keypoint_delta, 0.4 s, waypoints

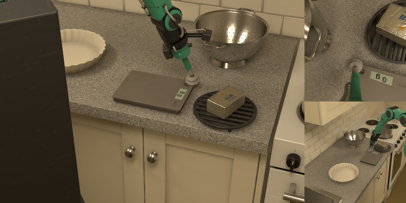R 120 834 1302, 32 91 27, -5 30 -95, 40. Camera 857, -1 57 82, 100 1 0

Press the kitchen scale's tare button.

R468449500497499503501499503
